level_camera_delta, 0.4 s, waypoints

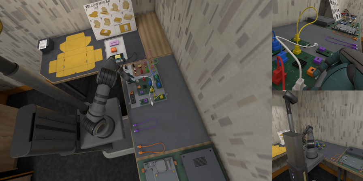R -122 843 457, 58 81 11, 30 -9 -95, 15, tips 15 20 104, 13 58 105, 6 37 55. Base. Camera 903, -11 91 39, 99 12 0

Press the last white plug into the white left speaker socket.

R489408498500500501510t498494500i499506500m499500507 B499500500
